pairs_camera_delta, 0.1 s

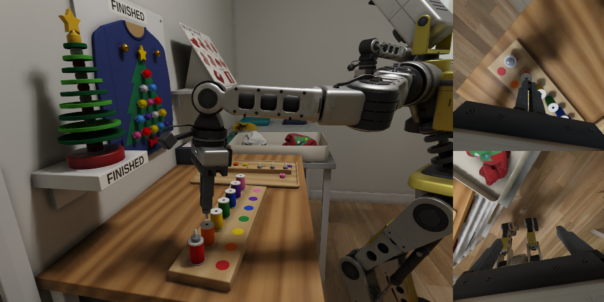R 599 -230 1114, 5 96 27, 82 -20 54, 110. L -42 104 524, -6 97 23, -32 -24 92, 5. Base. Camera 356, -5 -96 -27

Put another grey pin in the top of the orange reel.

R: position x=+0 y=+0 z=+0 | L: position x=+0 y=+5 z=-3 rotation rx=-0.2 ry=+0.0 rz=+0.1 grip=-5 | base forward=+0 left=+0 turn_left=+0.0
